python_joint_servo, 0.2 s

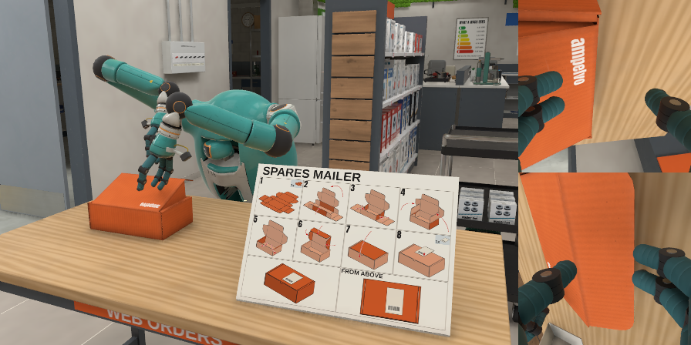R joints 148 64 -95 135 85 -72 -80, 437 -63 187, 50 10 -86, -86 -7 -51, 45, tips 0 -31 145, 12 31 147, -12 30 147. L joints 102 49 -43 80 -98 91 57, 640 94 160, 22 -32 -92, 97 16 18, 66, tips 0 42 145, 12 -41 146, -12 -41 147. Torso joints 380. Base. Camera 1609 985 501, -85 -48 -24, -49 87 -1
right.servo_j([2.586, 1.111, -1.658, 2.360, 1.482, -1.250, -1.397])
right.gripper.move(0.045)
right.move_thumb(0.000, -0.031, 0.145)
right.move_index(0.012, 0.031, 0.147)
right.move_middle(-0.012, 0.030, 0.147)
left.servo_j([1.777, 0.857, -0.759, 1.391, -1.709, 1.583, 0.997])
left.gripper.move(0.066)
left.move_thumb(0.000, 0.042, 0.145)
left.move_index(0.012, -0.041, 0.146)
left.move_middle(-0.012, -0.041, 0.147)
torso.move(0.380)
base.move(0.000, 0.000, 0.000)

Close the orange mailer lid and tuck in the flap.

right.servo_j([2.605, 0.937, -1.665, 2.411, 1.319, -1.322, -1.161])
right.move_thumb(0.000, -0.032, 0.145)
right.move_index(0.012, 0.031, 0.146)
right.move_middle(-0.012, 0.030, 0.146)
left.servo_j([1.793, 0.742, -0.771, 1.191, -1.751, 1.463, 0.919])
